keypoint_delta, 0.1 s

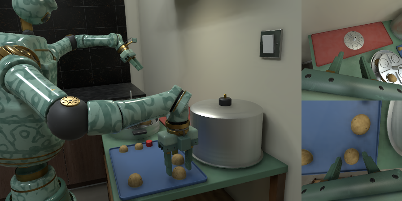R 62 370 625, -1 100 1, 92 0 39, 55. L -72 132 1324, 63 76 -14, -22 0 -97, 44. Base. Camera 399, -2 24 97, 100 6 0

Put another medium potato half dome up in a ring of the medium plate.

R499507500501501500501500500 L500500500 B500500500
